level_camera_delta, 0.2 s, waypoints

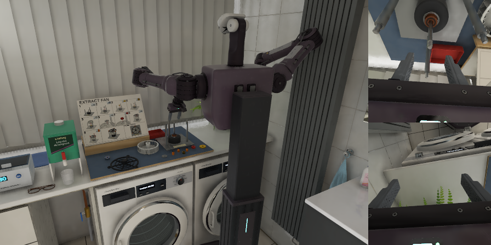R 473 424 1513, 0 100 0, -93 0 -37, 110. L -68 539 1562, -19 90 38, -89 0 -45, 54. Base. Camera 739, 0 34 94, 100 0 0

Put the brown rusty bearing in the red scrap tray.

R500500500 L501532501500500500493 B500500500
